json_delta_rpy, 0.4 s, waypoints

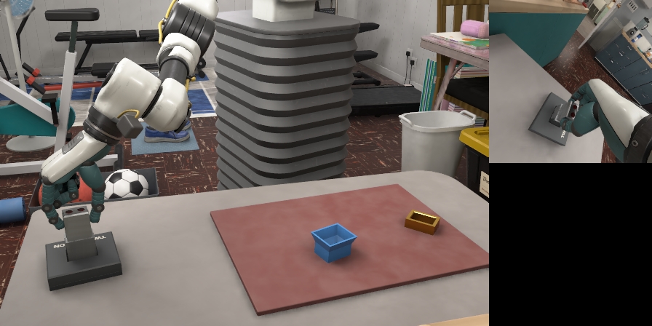R 436 -689 93, 1 0 -100, -13 -99 0, 23, tips 15 20 124, 15 71 125, 7 45 63, -10 43 56, -22 42 51. Base. Camera 1145 -783 487, -80 45 -41, 49 87 0

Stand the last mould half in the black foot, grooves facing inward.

{"arm": {"position": {"x": 0.1, "y": 0.3, "z": 14.1}, "rotation": {"roll": 0.2, "pitch": 0.4, "yaw": 0.5}, "grip": 0.39, "thumb": {"thumb_x": 0.0, "thumb_y": -8.7, "thumb_z": 0.0}, "index": {"index_x": 0.0, "index_y": 11.0, "index_z": 0.0}, "middle": {"middle_x": 0.0, "middle_y": 0.0, "middle_z": 6.0}, "ring": {"ring_x": 0.0, "ring_y": -2.3, "ring_z": 6.5}, "little": {"little_x": -0.1, "little_y": -1.3, "little_z": 4.2}}, "base": {"forward": 0.0, "left": -0.2, "turn_left": 0.0}}
